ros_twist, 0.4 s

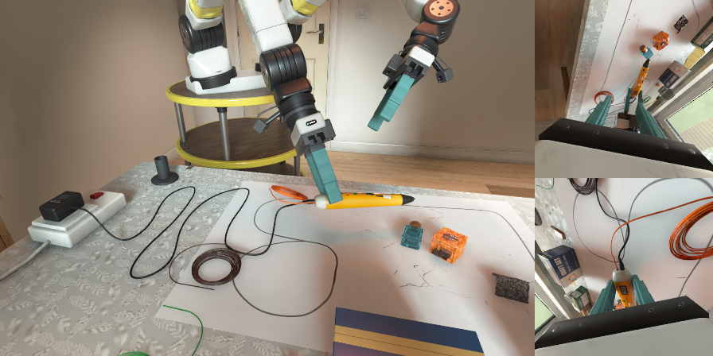R 817 -182 77, 60 2 -80, -75 37 -55, 36. L 753 -7 176, 18 -72 -67, 74 -35 58, 52. Camera 1189 -504 368, -79 41 -46, 48 88 -4

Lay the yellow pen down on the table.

right_twist: {linear: {x: 0.099, y: -0.073, z: -0.013}, angular: {x: 0.25, y: 0.54, z: 0.02}}
right_gripper: {position: 0.026}
left_twist: {linear: {x: -0.002, y: 0.002, z: 0.002}, angular: {x: 0.00, y: 0.00, z: 0.00}}
left_gripper: {position: 0.052}
